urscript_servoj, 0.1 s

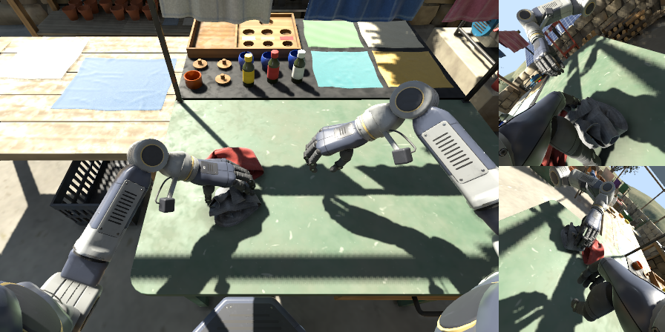R joints 58 62 -75 90 92 -83 -58, 457 -188 893, 0 0 -100, 8 100 0, 30, tips 15 24 124, 21 69 126, 4 70 125, -13 70 121, -27 71 110. L joints 51 28 -68 98 68 -79 -56, 414 51 827, 2 -20 -98, -14 97 -21, 96, tips 15 12 123, 21 -106 124, 4 -107 125, -12 -107 121, -28 -104 102. Torso joints 551. Base. Head 0 55. Camera 105 -1 1402, 57 0 -82, 0 -100 0
servoj([1.0051, 1.0767, -1.3140, 1.5698, 1.6123, -1.4505, -1.0169]) # right
rq_move(174) # right
set_thumb([0.015, 0.024, 0.124]) # right
set_index([0.021, 0.069, 0.126]) # right
set_middle([0.004, 0.070, 0.125]) # right
set_ring([-0.013, 0.070, 0.121]) # right
set_little([-0.027, 0.071, 0.110]) # right
servoj([0.8875, 0.4893, -1.1922, 1.7036, 1.1891, -1.3868, -0.9831]) # left
rq_move(0) # left
set_thumb([0.015, 0.012, 0.123]) # left
set_index([0.021, -0.106, 0.124]) # left
set_middle([0.004, -0.107, 0.125]) # left
set_ring([-0.012, -0.107, 0.121]) # left
set_little([-0.028, -0.104, 0.102]) # left
set_torso([0.551])
set_base([0.000, 0.000, 0.0000])
set_head([0.0002, 0.9577])

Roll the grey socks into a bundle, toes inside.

set_ring([-0.012, 0.069, 0.121]) # right
servoj([0.8811, 0.4938, -1.1919, 1.6987, 1.1882, -1.3886, -0.9755]) # left
rq_move(1) # left
set_index([0.021, -0.105, 0.125]) # left
set_little([-0.028, -0.105, 0.102]) # left
set_base([0.000, 0.000, 0.0001])
